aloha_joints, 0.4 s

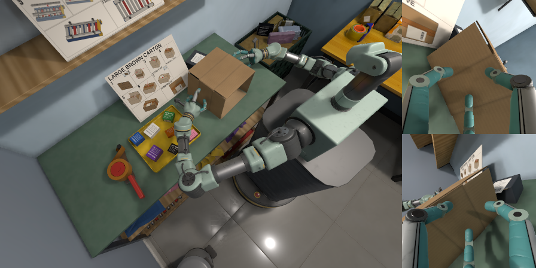R joints 39 36 -42 92 -66 42 -112, 578 -55 937, 35 94 -1, 47 -18 -86, 69, tips 0 -42 146, 36 21 146, -37 22 146. L joints 47 75 -65 106 -23 26 -106, 525 268 932, 58 -78 -22, 5 -24 97, 68, tips 0 42 146, 37 -21 146, -37 -21 146. Torso joints 307. Base. Camera 10 579 1782, 35 -21 -91, -60 -80 -5
[0.825, 1.305, -1.139, 1.843, -0.409, 0.461, -1.858, 0.48, 0.000, 0.042, 0.146, 0.037, -0.021, 0.146, -0.037, -0.021, 0.146, 0.680, 0.625, -0.725, 1.603, -1.151, 0.741, -1.963, 0.48, 0.000, -0.042, 0.146, 0.036, 0.021, 0.146, -0.037, 0.022, 0.146, 0.307, 0.000, 0.000, 0.000]

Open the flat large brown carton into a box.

[0.846, 1.289, -1.160, 1.865, -0.427, 0.418, -1.818, 0.48, 0.000, 0.042, 0.146, 0.036, -0.021, 0.146, -0.036, -0.021, 0.146, 0.685, 0.611, -0.743, 1.619, -1.169, 0.708, -1.929, 0.48, 0.000, -0.043, 0.146, 0.037, 0.021, 0.146, -0.037, 0.021, 0.146, 0.307, 0.000, 0.000, 0.000]
